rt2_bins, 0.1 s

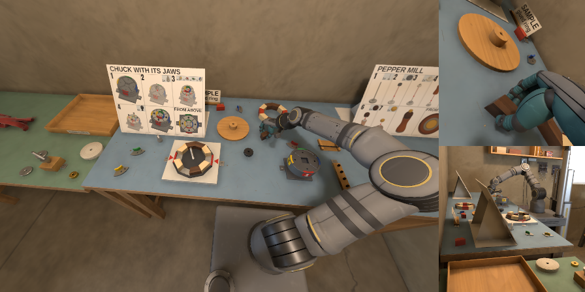R 508 -15 874, -1 0 -100, 82 57 0, 25, tips 13 20 105, 17 58 105, 3 57 105. Base. Camera 13 164 1430, 59 5 -81, 8 -100 0

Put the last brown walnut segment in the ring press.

0 128 129 128 128 128 128 232 128 128 128 128 127 128 128 127 128 128 128 128
